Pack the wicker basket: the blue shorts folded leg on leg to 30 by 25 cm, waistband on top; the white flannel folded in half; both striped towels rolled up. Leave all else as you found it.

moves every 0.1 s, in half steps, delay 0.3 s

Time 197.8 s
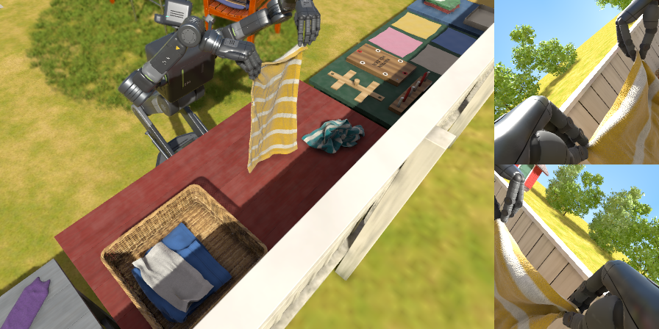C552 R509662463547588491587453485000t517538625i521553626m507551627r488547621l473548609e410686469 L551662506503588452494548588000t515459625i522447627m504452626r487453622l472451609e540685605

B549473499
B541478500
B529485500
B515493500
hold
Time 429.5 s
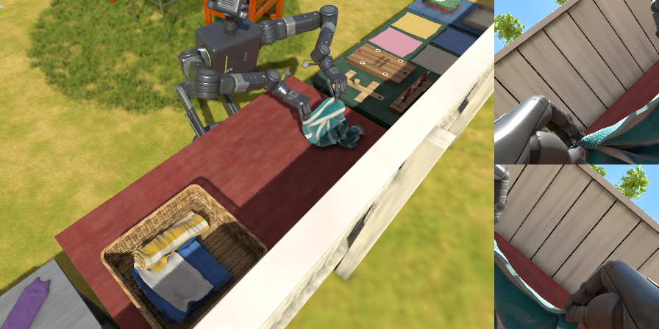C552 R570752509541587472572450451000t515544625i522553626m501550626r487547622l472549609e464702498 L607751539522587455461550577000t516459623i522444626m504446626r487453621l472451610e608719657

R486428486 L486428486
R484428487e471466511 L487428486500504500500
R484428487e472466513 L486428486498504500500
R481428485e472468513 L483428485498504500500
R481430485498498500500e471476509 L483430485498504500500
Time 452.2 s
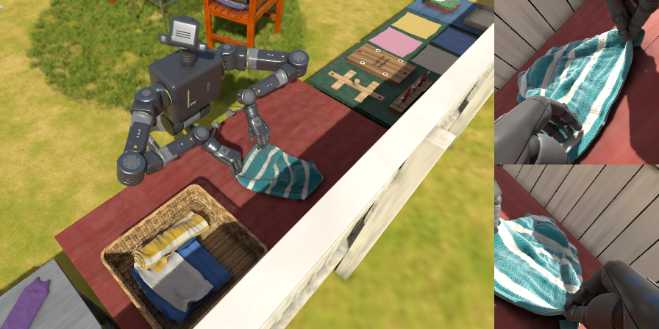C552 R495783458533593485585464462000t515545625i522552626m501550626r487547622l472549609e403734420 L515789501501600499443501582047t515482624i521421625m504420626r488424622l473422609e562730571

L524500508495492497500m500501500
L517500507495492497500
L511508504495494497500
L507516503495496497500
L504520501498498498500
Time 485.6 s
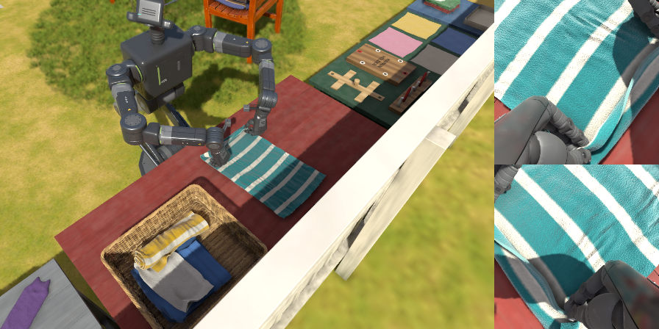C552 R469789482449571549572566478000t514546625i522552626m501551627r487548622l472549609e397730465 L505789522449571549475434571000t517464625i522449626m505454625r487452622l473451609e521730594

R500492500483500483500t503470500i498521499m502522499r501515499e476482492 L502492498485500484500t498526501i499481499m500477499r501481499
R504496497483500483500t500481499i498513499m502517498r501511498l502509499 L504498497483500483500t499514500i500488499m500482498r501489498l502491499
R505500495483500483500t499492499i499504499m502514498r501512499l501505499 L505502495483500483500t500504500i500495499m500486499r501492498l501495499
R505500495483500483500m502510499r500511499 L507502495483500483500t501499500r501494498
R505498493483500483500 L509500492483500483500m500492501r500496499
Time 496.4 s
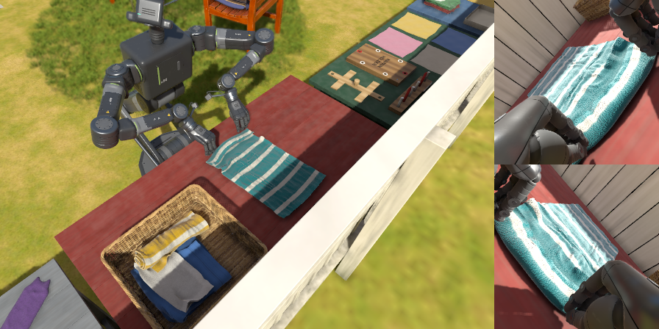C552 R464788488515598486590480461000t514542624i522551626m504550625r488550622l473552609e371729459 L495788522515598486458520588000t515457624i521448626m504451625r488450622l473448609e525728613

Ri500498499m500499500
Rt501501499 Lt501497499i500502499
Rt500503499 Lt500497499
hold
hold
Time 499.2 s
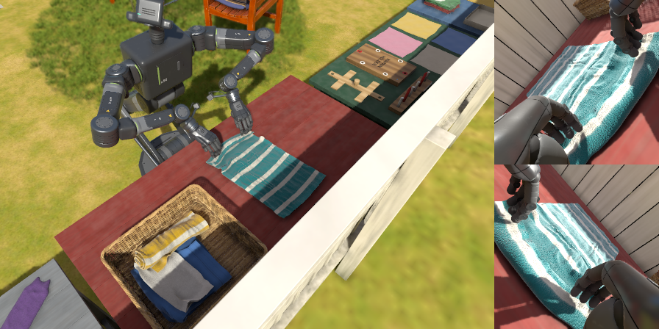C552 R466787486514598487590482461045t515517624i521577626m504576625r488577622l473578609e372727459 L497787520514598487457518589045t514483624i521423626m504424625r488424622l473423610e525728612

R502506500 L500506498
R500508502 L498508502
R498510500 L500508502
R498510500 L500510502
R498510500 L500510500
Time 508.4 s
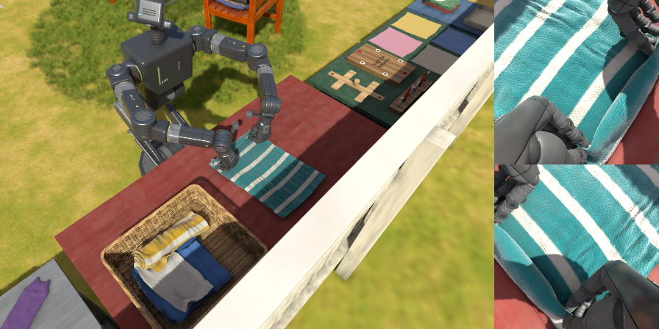C552 R478788475451573548573564477003t516533625i521552626m506552625r487547622l473549609e406728469 L509787509451573548475436572000t512461625i522449626m503449627r488453622l472451609e515729581

R498496500497500496500t503536484i498482492m498491496r500502501l499502501 L500498500497500496500t507465483i497519491m502511493r500497500l499498500
R500494500493500493500t501517493i500499498m498504499r500508501l496511502 L500494500492500491500t505486494i499500499m501497497r499489501l498490501
R502490500488500488500t499493499i500516500m498515500r499524501l499525501 L502492500487500486500t503512499i499482500m500486498r499479501l499478501
R502490498483500483500t499483500i499521500m500519500r499526500l501526499 L502490500483500483500t502522500i500478500m500479499r500478500l501475500
R501490496480502479500t500480500i499518499m500515499r501519499e465480484 L504492499480500479500t502527501i499480499m500481499
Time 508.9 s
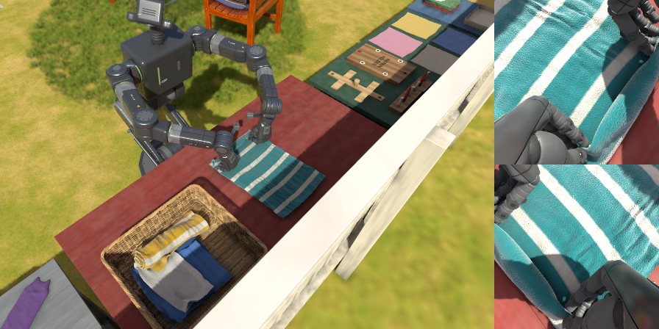C552 R478788474451573547573564477004t516533625i522552626m505552626r487548622l472550610e407729470 L510788508451573547475436572000t513461625i522449626m504448627r488452622l472450609e515729580

R502494498478500477500t500487500i499512499m500512500r501509499 L504492497478500477500t500515501r501491499
R504494497478500477500t500497500i500505500m500506500 L503494495476500478500t500504500i499496499m500496500r500494499l501496499e514480532
R504496497478500477500l501501500 L504496497476500478500
R505496495478500477500 L503496495478500477500
R505498495476500478500 L505498495478500477500
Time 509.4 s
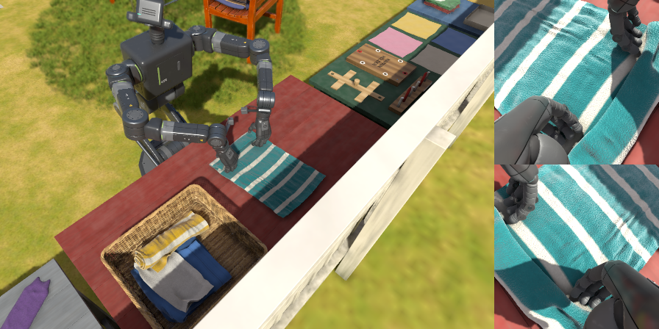C552 R480787473465587534583546468045t515516624i521576625m504576625r488577622l472578609e398724465 L511787507465587534465454582045t515484625i521424625m504424625r487426622l472423610e519725589

R505498495476500478500 L507498495478500477500
R505498493478500477500 L507496495476500478500
R507496493478500475500 L507496493476500478500
R509496490478500475500e483494495 L507498493478500477500
R509496492478500477500 L507498493478500477500
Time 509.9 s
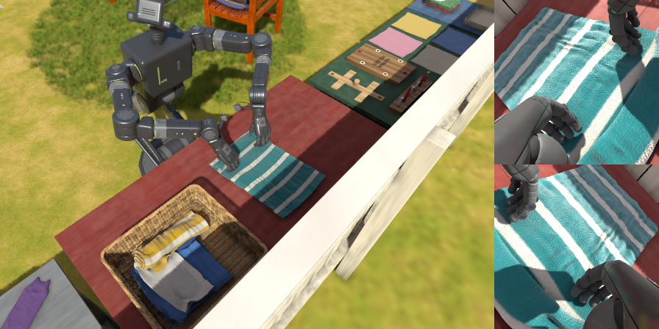C552 R482787471481596518589525462044t515517625i521577626m504576625r488577622l473579609e392722463 L514787505481596519459475588044t515483624i521424625m504424626r487423621l473421609e521723595

R505496495478500479500 L505496495478500479500e505498515
R500484500483500481500 L502484500481500481500
R497472505485500484500 L496470503485500484500
R493464507488500488500 L493462505488500488500
R491466510490500489500 L491466508490500491500
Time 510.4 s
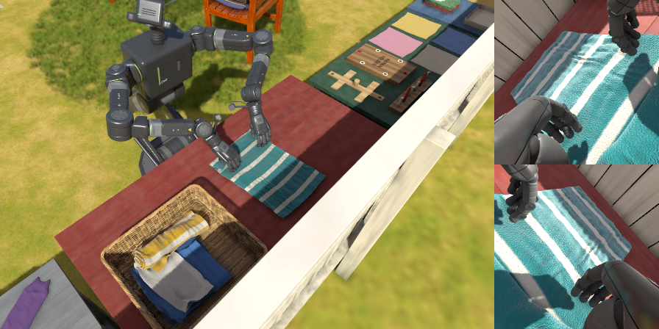C552 R485787468499600500591501459044t515517625i521577626m504576625r488577622l473579609e387721462 L516787502499600501456499590044t515483624i521424625m504424626r487423621l473421609e522722600

R489472510493500493500 L490474512493500493500
R486480513495500495500 L486480514495500495500
R483484519495500497500 L483484519495500497500
R477486522 L479486522497500496500
R474488527498500498500e484490499 L474488527497500496500
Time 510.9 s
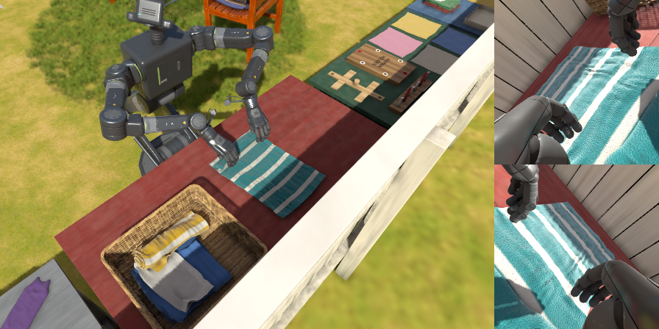C552 R483780469509599492591489460044t515517625i521577626m504576625r488577622l473579609e382720461 L515780503508599492457511590044t515483624i521424625m504424626r487423621l473421609e523720604

R470490529497500496500 L470490529497500496500
R467492534 L467492534e503494520
R467494532498500498500 L467494532498500498500e503494518
R472494529498500498500 L472496527498500498500e502496514
R479496522498500498500 L479496520e501498508
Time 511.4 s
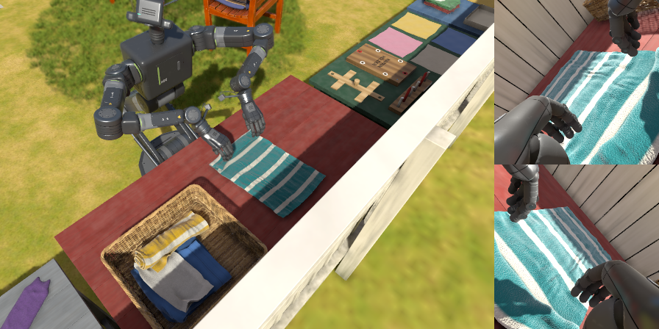C552 R477777476512599489590485460044t515517625i521577626m504576625r487577622l473579609e377718460 L508777510511599489457515589044t515483624i521424625m504424626r487423621l473421609e524719609

L488498512
hold
hold
R498498502
hold
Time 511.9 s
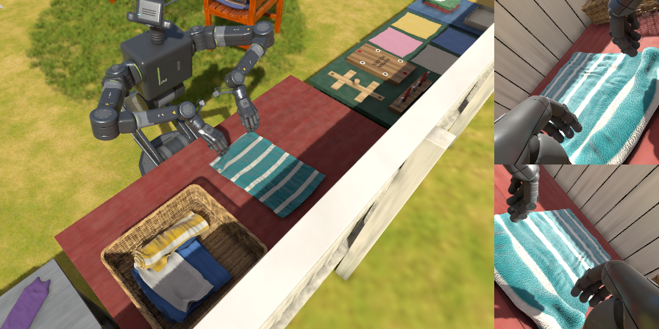C552 R473777480513598488590483460044t515517625i521577626m504576625r488577622l473579609e374718460 L504777514512599488457516589044t515483624i521424625m504424626r487423621l473421609e524718611

R496502503 L496500503500500498500
R497508505498500498500 L495506505
R497518509 L491516508497500496500
R498526511495500497500 L488526512495500497500
R496532511495500495500 L486534513495500497500
R495538509495500495500 L490538512495500497500
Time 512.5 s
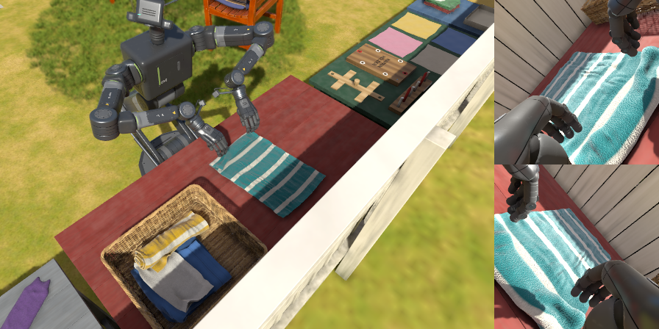C552 R473777480513598488590483460044t515517625i521577626m504576625r488577622l473579609e374719460 L504777514513598488457517589044t515483624i521424625m504424626r487423621l473421609e524719611

R497540507e506524499 L493540507495500495500
R499540504497500496500e508524501 L497540505
R498532502e506520501 L496534503497500496500
R498526500498500498500 L498526500
R498516500 L498514500
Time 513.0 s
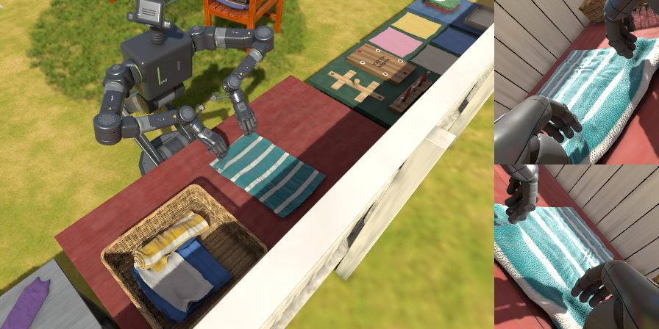C552 R472786482516597484590479461044t515517625i521577626m504576625r488577622l473579609e376725459 L502786516516597484458521588044t515483624i521424625m504424626r487423621l473421609e525726611

hold
L500506502
Lt501500500
hold
Rt501503500i500496500m500497500r500497500l500498500 Lt501497500i500502500m500503500r500502500l500503500
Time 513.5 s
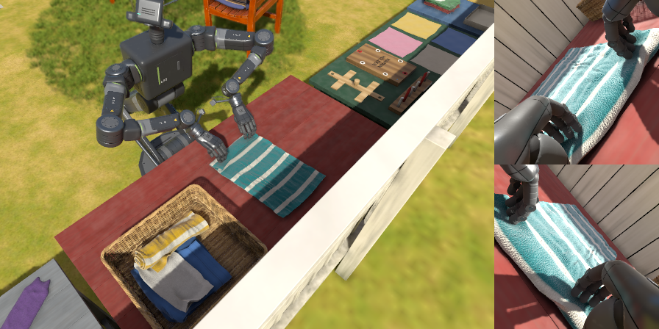C552 R472790482517597483589477461044t515518625i521577626m504576625r488577622l473579609e376728459 L501790516518597483458523588044t514482624i521424625m504424626r487423621l473421609e525729610

Rt501505500i500494500m500495500r500495500l500496500 Lt501495500i500504500m500505499r500505500l500505500
Ri500494500m500495500r500495500 Li500504500m500506499l500505500
Rt500505500i500493500m500495500r500495500l500496500 Li500504500m500505500r500505500l500505500
R500504500t500505500i500493500m500495500r500495500l500496500 L502504500t500496500i500504500m500504500r500504500l500505500
R500504500t500505500i500493499m500495500r500494500l500496500 L502504500500500502500i500504500m500504500r500504500l500505500
R500504500500500500500t501505500i500492499m500495500r500495500l500496500 Lt500497500i500504500m500505500r500504500l500505500
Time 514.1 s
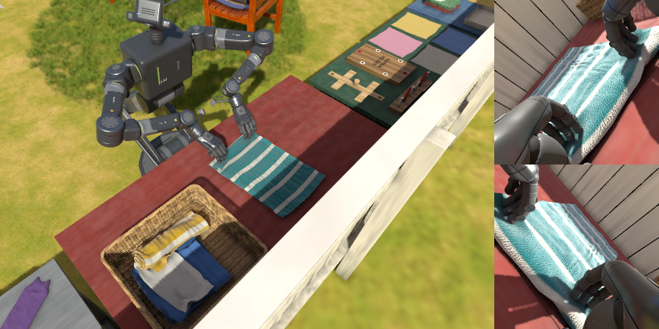C552 R472791482517597484590478461037t515520625i521572626m504572625r488573622l473576609e376728459 L501790516517597484458522588037t515480624i521427625m504428625r487428621l473425609e525729610

Rt501505500i500493499m500495500r500494500l500495500 Lt501497500i500504500m500505500r500504500l500505500
R500504500502500502500t501505500i500494500m500495500r500494500l500495500 L500504502t501496500i500504500m500505500r500504500l500505500
Rt500505500i500494500m500495500r500494500l500495500 Li500505500m500505500r500504500l500505500
Rt500505500i500493500m500494500r500494500l500494500 L500504502502500502500t500496500i500505500m500505500r500504500l500505500
Rt500506500i500492499m500494500r500494500l500494500 Li500505500m500506500r500504500l500505500
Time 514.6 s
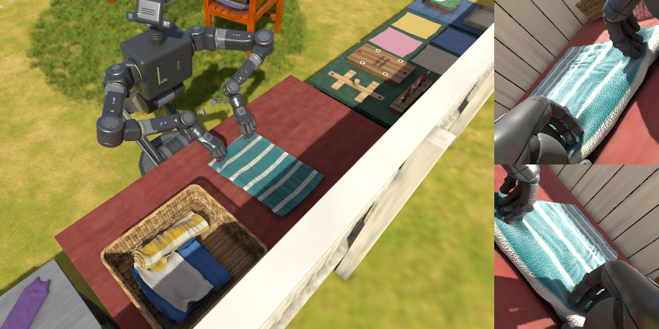C552 R473791482517597484590478461022t515527625i521563626m504564625r488563622l472568609e377728459 L502791516516597484458522588027t515476624i521432625m504435625r487435621l472434609e525729610

Rt500507499i500496498m500494499r500494500l500494500 Lt500496501i500506500m500506500r500504500l500505500
Rt500508499i500497499m500493499r500494499l500494500 Lt500496500i500506499m500506499r500504500l500505500
R498504500503500504500t500503499m500493499r500494499l500494500 L499504504502498502500t500495500i500507499m500507499r500505500l500505500
Rt500509497i499494498m500496498r500498500l500495500 Lt500494500i500507500m500507499r500505500l500505500
R498506498t502523492i499486495m501492496r500499500l500496500 Lt500494500i500506500m500502499r500505500l500505500
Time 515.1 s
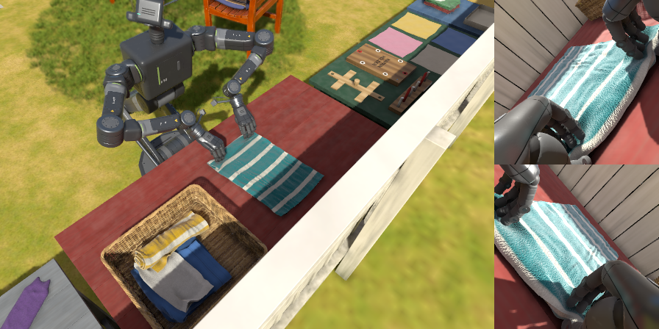C552 R473791482517597484590478461014t515530625i521559626m504559626r487555622l472560610e377728459 L502791515516597484458521588018t515471624i521437626m504440626r487440621l472441609e525729610

Rt503534485i499480492m501489494 Lt500493500i500507500r500505500l501505500
Rt503533483i499480491m501488494 L501506504504500501500t500493499i500508499r500505500
Rt503531484 Lt500493500i500504499r500505500
Rr500499500 Lt500492499i500503498r500504500
Ri499479491 L499508504t499491499
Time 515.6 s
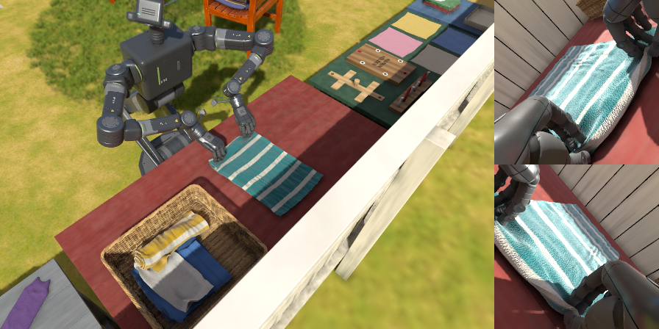C552 R473791481516598485590479461003t517539623i522557625m504557626r487551622l472553610e377728459 L502791515516597484458521588007t515465625i521442627m504443626r487447622l472449609e525728610

Rt503530484m500488495l500499500 Lt499494499i500507498r501500500l500498500
Lt501483493i499514496m501504498
Rt502531484r500499500 Lt503470485i498521492m501508496
Ri496479491l501499500 Lt505462479i498526489m501511495
Rt502531483m502489495 Ll500501500
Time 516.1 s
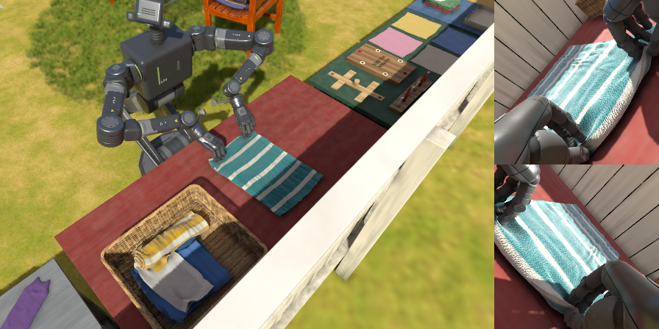C552 R473791481516598485590479461000t518541623i523556626m504556625r487549621l472552610e377728459 L502790515515598485458520588003t515460626i521442627m504443625r487452622l473451609e525728610

Rt502532483r500499500
Ri497478490l500499500
Rm501489495
hold
R493504505503502504500 L495506509502500502500
R488502510 L492502513503500504500
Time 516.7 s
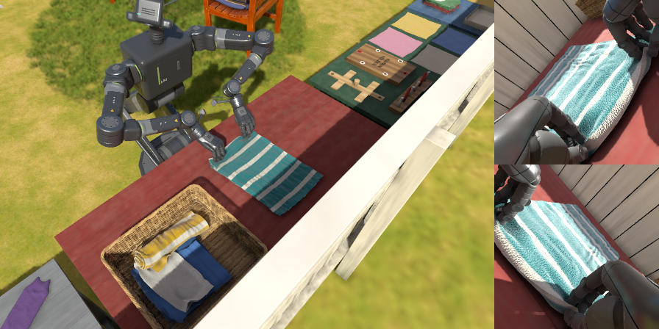C552 R473791481516598485590479461000t517541623i522556626m505555625r487548621l472550610e377728459 L502790515515598485458521588000t515459625i520443627m504444625r488451622l473450609e525728610

R481496517503500506500m500488495 L485496521505500505500
R473490523505500507500 L478490524507500505500e501482504
R472482525510500512500 L476484526512500508500
R475478522514500514500i498477490r500499500l500499500 L477478522514500514500
R483476517514500514500 L485478517514500514500
R488482512512500510500t503533483 L488482512512500512500
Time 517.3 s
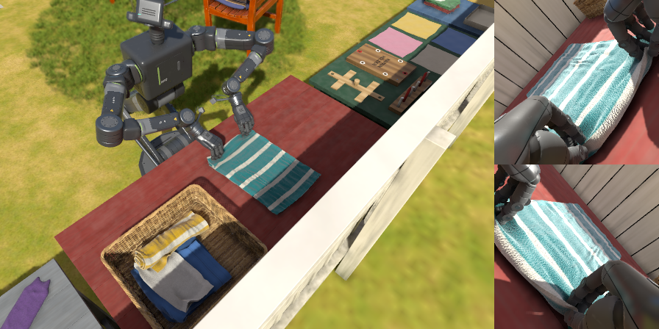C552 R470790484514598487590482461000t517541623i522556626m504554626r487548621l472550610e376727459 L500790518513598487457518589000t515459625i520443627m504444625r488451622l473450609e525727611

R495488507505500507500m501489494 L493488507
R496494503503500504500e502488502
hold
Rt503533482i499476489
hold
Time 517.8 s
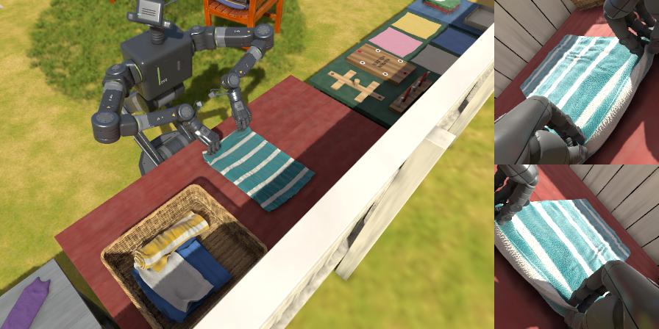C552 R466786488504600496591494459000t516541624i520556626m504553626r487547621l472549610e375722459 L496786522504600496456505590000t515459625i520444627m504444625r488451622l473450609e525722612

hold
R500500502
R500500500
R500500500
hold
hold
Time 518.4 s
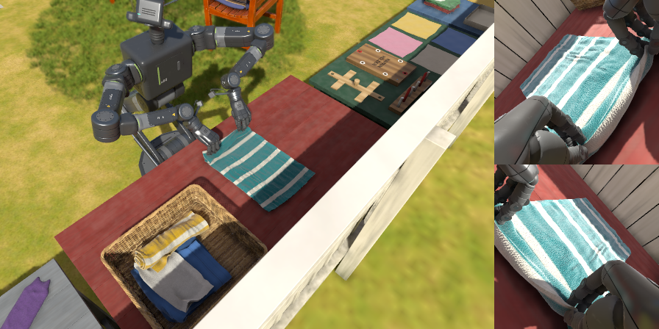C552 R466786488504600496591495459000t517541624i522556626m505554626r487547621l472549610e375721460 L496786522504600496456505590000t515459625i520444627m504444625r488451622l473450609e525722612

R500496500503500504500 L502496500503500504500
R504492497505500507500 L506492497507500507500
R507486493510500512500 L509486492512500512500
R509484490515500516500 L510484488517500515500
R512484488519500517500 L514484486519500517500
R514488487519500519500 L516488485519500519500
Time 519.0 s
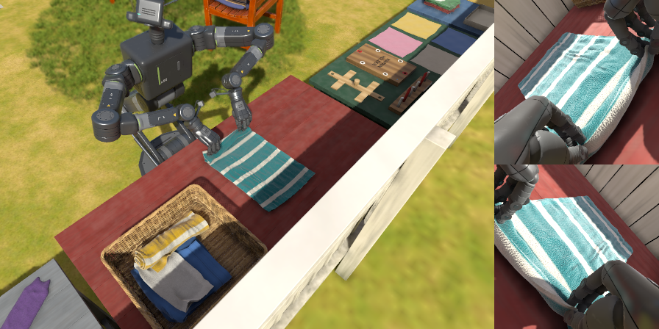C552 R467785487500600500591500459000t517541624i522556626m505554626r487547621l472549610e376720460 L496785521500600500456500590000t515459625i520444627m504444625r488451622l473450609e524720611

R514492487520500521500 L516492485520500521500r500501500
R516496485520500521500 L517496483520500521500i499525489
R517498483519500519500 L517498483520500521500e492496467
R517500481519500519500 L517500483519500519500e492502465
R519498481520500521500 L517500483519500519500e491506461
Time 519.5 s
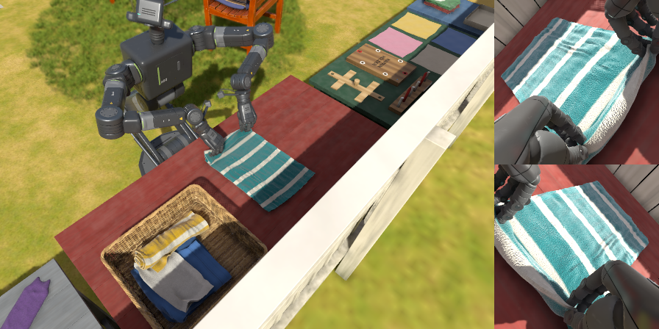C552 R469783484483597515590522461000t517541624i522556626m505553626r487547621l472549610e381718461 L500783518483597516458478588000t515459625i520444627m504444625r488452622l473450609e523718606

R519500481522500521500 L517500481519500519500
R519502483520500521500 L519502483520498521500
R519502483519500519500e549514514 L519502483520500521500
R519504483519500519500e554514517 L519506483519500519500
R517510483519500519500e558518521 L517510481519500519500
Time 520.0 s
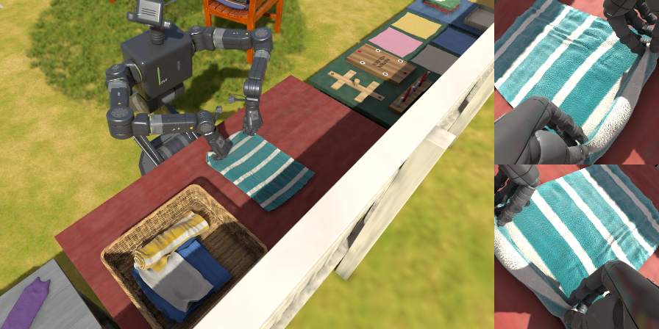C552 R473783481469590530585541466000t517541624i522555626m505553625r487547621l472549610e388719462 L503783514469590530463460584000t516459625i522444627m504444625r488452622l473450609e522719599

R517516483519500519500 L517514483519500519500
R515516483517500519500 L515516483519500519500
R512514488515500516500 L512514488514500514500
R509508492510500511500 L507510491510500509500
R504502497 L504502497
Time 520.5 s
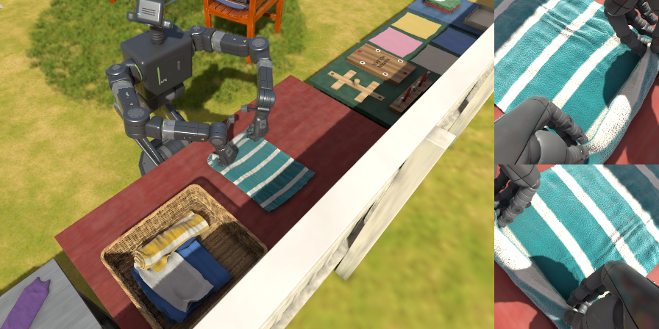C552 R477785477455578544577559474000t517540624i522555626m505553625r487547621l472549610e401723467 L508785510455578544471441575000t516459625i522445627m504444625r488452622l473450609e518724588

L500500502502500502500
hold
hold
hold
R502498498497500496500t502529485i498482492m500492496r500503501l499502500 L504496497497500496500t503468483i498520491m500507497r499497500l499498501
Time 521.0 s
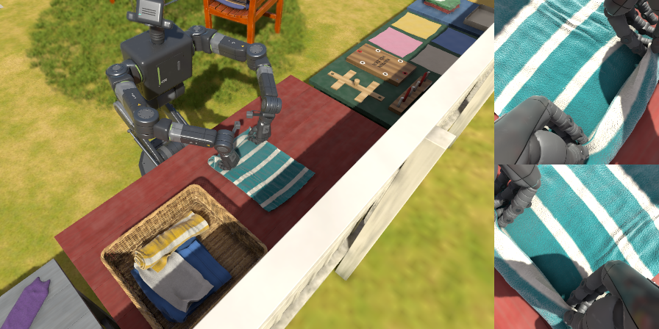C552 R479787475450572548573565478000t517540624i522555626m505553625r487547621l472549610e408727470 L509787509450572548475435572000t516459625i522445627m504444625r488452622l473450609e515727581

R504496497493500493500t499509495i499497497m499505499r500508500l498512501 L507494495493500493500t501489494i499504497m500496500r499489501l498489502
R503492495488500488500t498485500i499513499m499518500r498527502l499523501 L509492492486500486500t500514499i501486499m500484500r499478502l497478501
R504492497483500483500t497476501i499518500m499522500r499529501l501521500 L507492493483500483500t501524500i503478500r500478501l500477499
R503492495478500479500t498474501i499520499m500519500r501519499l502517499 L505492495480500479500t501528501i501480499m500484501r501487499l502486499
R502492498478500477500t499487500i499511500m500508500l501510499 L504494497478500477500t500515500i501491499m500492500r501492498l501492499
R502492498478500477500t500497500i500504500r501501499 L504494497476500478500t500504500i500499499m500496500r500495499l501496499
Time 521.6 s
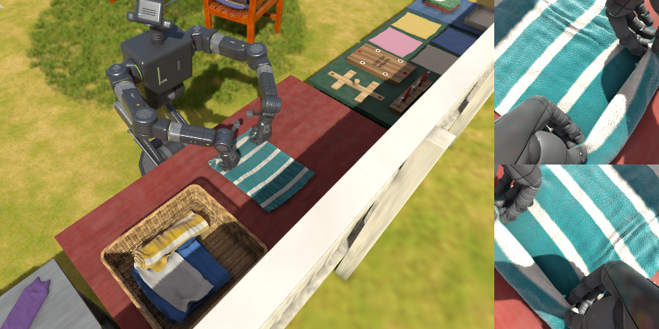C552 R480787474454577544576560474013t516535623i521562625m504564625r486565623l471566611e405726468 L511786507455577544472440575012t515463623i520438626m504435625r487436624l470434611e516726583

R502494498478500477500l500502499e467482487 L502494498476500478500i500501500l501497499e514482532
R504496497478500477500i500499500 L504494497478500479500
R503496495478500477500 L506496497478500477500
R505496495478500477500 L505498495478500477500
R505496495478500477500 L505498495478500477500
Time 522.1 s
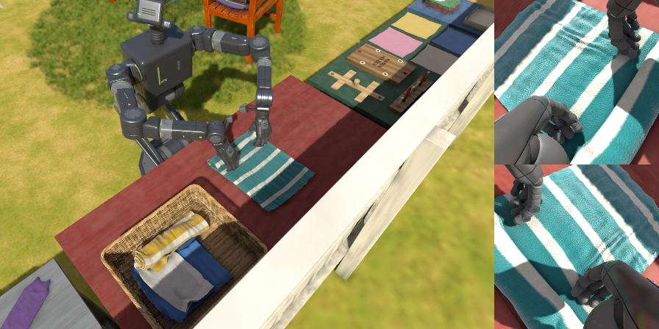C552 R481786473468590530585541466045t515517624i521577625m504577625r488577622l472579610e397722465 L512786506468590531463459583045t515483624i521424625m504424625r487424622l472422609e519723590

R507498495478502479500 L505496493478500479500
R507498493478500479500 L507496493478500477500
R505494495478500477500e483492495 L505496495478500477500e505494517
R502492498478500477500 L504492497478500479500
R498480502480500479500 L498480502481500481500
